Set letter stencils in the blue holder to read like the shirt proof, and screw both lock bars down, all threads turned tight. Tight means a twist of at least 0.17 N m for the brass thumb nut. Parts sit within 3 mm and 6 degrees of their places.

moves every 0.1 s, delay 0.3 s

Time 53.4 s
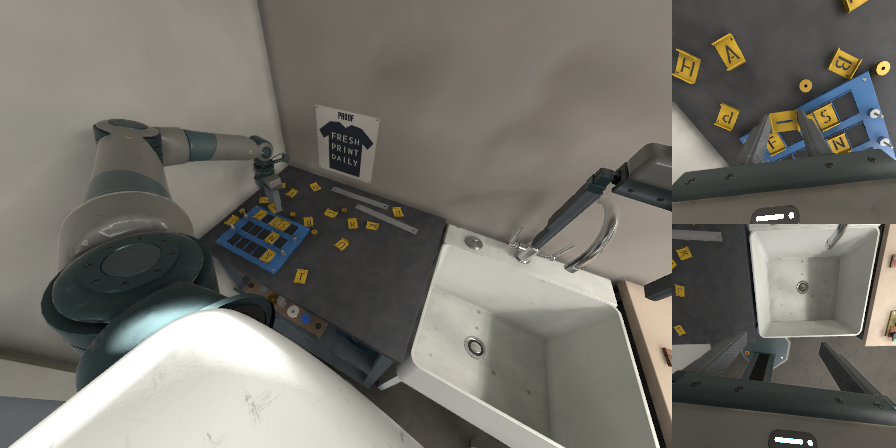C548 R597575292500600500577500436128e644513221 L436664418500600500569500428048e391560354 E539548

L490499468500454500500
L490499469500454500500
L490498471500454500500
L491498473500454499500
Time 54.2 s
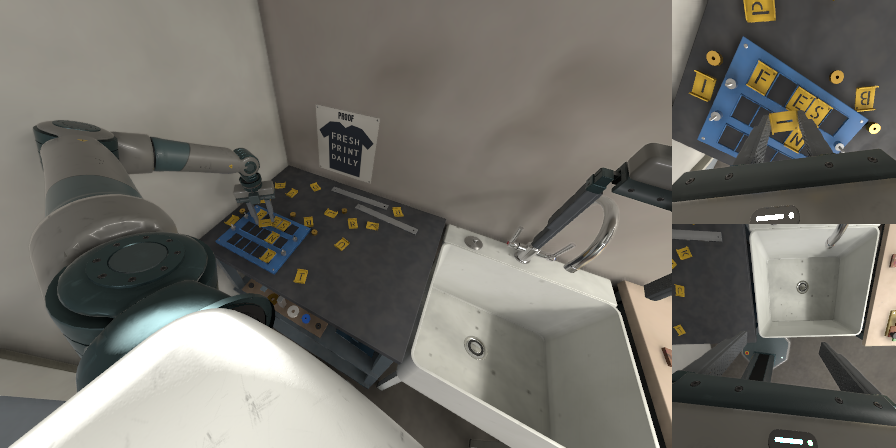C548 R597575293500600500577500436128e644513222 L429664398500600500597500525048e378556343 E539548

L497511488500456500500
L498510492500469500500
hold
L500501498
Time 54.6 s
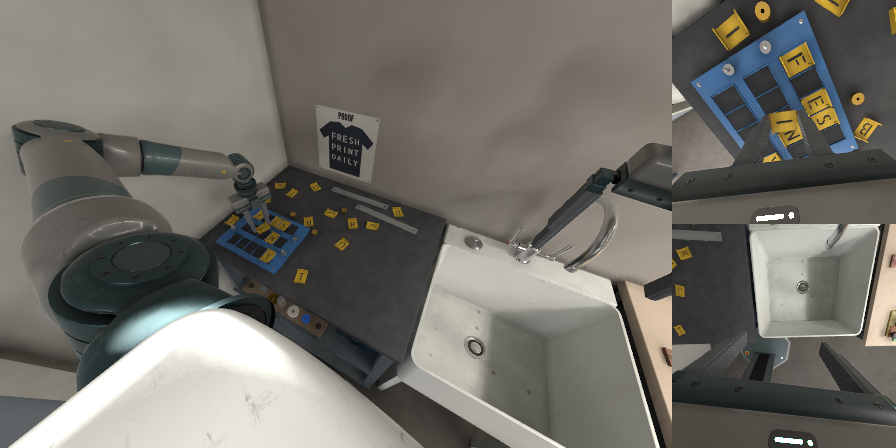C548 R597575293500600500577500436128e644513222 L427665392500600500571500570048e375554340 E539548

hold
L500499498500499500500
hold
hold
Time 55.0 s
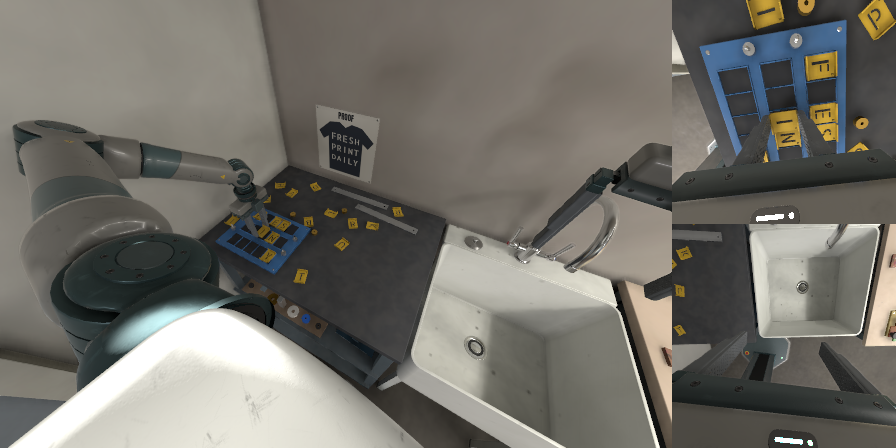C548 R597575293500600500577500436128e644513222 L426668390500600500550500587048e375554340 E539548

hold
L501503499
L502508499
L502510499
L501508499500500500510
L500504499
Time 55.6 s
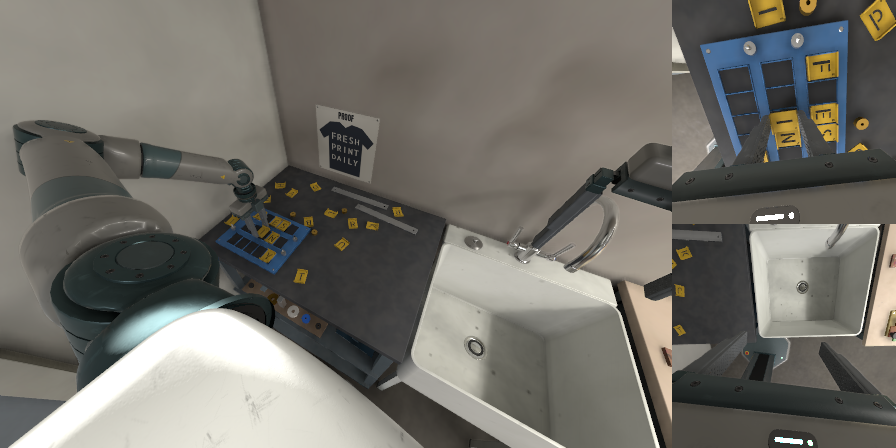C548 R597575293500600500577500436128e644513222 L426668390501600500549500587048e375554340 E539548

hold
hold
hold
hold
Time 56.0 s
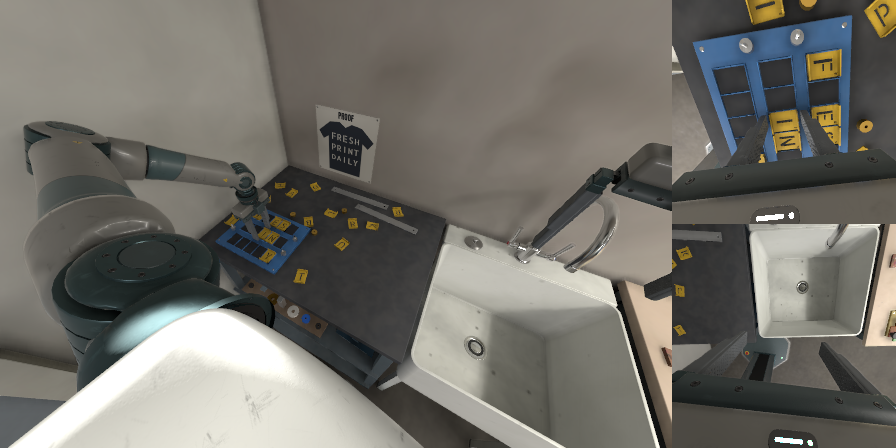C548 R597575293500600500577500436128e644513221 L427672390500600499549500587058e376555341 E539548

L501484498
L500471500501501500500
L498468508501504500500
L496476517500509500503
L494487531500515500500
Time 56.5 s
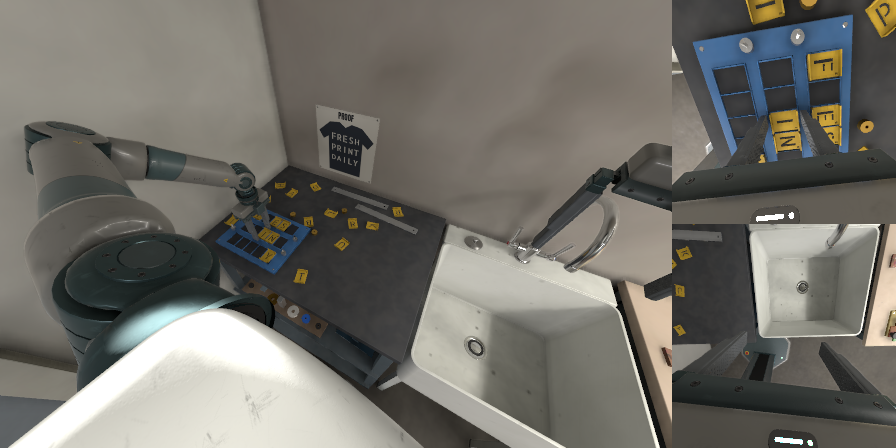C548 R597575293500600500577500436128e644513222 L427671390500600499549500587058e376555341 E539548

L492494544500521500500
L491498555500525500500
L489498560501527500500
L488498563501527500500e533513531
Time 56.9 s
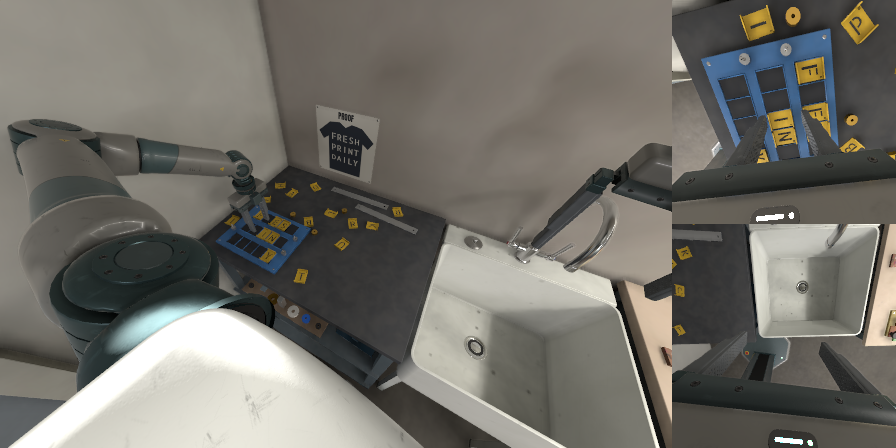C548 R597575293500600500577500436128e644513222 L426663395501600500556500583061e375554340 E539548

L487498563501527500500e538512532
L488498563501528501500e546513536
L488500561502528501500
L490506555502528501500
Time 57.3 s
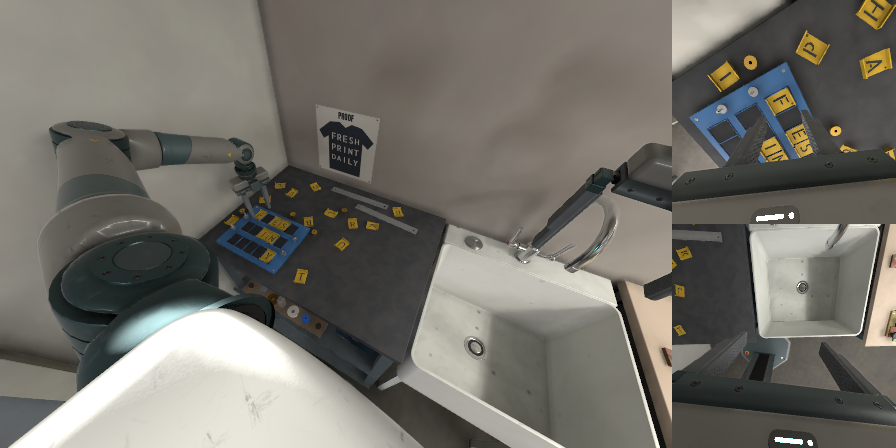C548 R597575293500600500577500436128e644513221 L422663414501600499578500563061e383558348 E539548

L491513546502527501500
L494519530501524501500
L496522516501519501500
L498516506501512501500
